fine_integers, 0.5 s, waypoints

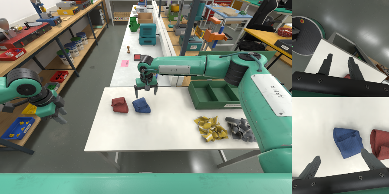R 600 -1 126, 0 0 -100, -22 97 0, 104. L 397 374 196, 1 0 -100, 93 38 1, 40. Base. Head 0 49. Camera 133 2 636, 66 0 -75, 0 -100 0
60000,-120,12644,-3519,31194,28,10442,39716,37440,19649,17454,26003,35,4041,0,0,0,-13,8488

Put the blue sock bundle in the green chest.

59615,3805,7067,-6138,30801,75,10742,39694,37438,19619,17457,26004,33,4041,-3,7,2,-13,8482
